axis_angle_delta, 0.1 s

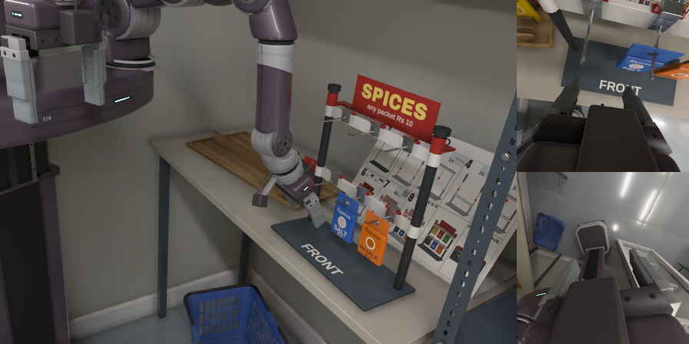R 299 -187 418, 0 1 -100, 0 -100 -1, 94. L 475 299 111, 24 50 -83, 88 -48 -4, 80. Base. Camera 767 -573 601, -40 82 -41, 88 47 10

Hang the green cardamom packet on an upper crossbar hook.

right position: 0.0 0.0 0.0; rotation: -0.54 -0.84 -0.01 0.1
left position: -4.2 3.2 -1.0; rotation: 0.87 -0.02 0.49 2.2
base: 0.0 0.0 0.0
